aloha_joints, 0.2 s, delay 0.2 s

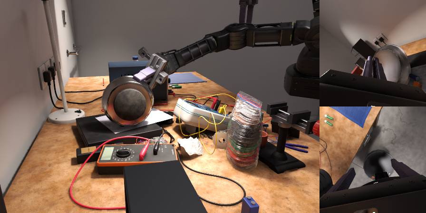R joints -63 20 -23 94 -8 80 42, 390 36 296, 0 0 -100, 0 -100 0, 110. L joints 6 89 -93 63 -27 36 55, 462 810 172, -21 98 -1, 48 9 -87, 6. Torso joints 581. Camera 32 1357 335, 52 -79 -33, -84 -54 0
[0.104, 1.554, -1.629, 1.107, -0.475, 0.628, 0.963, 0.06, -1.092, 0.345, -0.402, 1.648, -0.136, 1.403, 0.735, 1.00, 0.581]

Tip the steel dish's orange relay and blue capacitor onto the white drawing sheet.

[0.114, 1.592, -1.648, 1.078, -0.492, 0.671, 0.970, 0.00, -1.092, 0.345, -0.402, 1.649, -0.136, 1.403, 0.735, 1.00, 0.582]
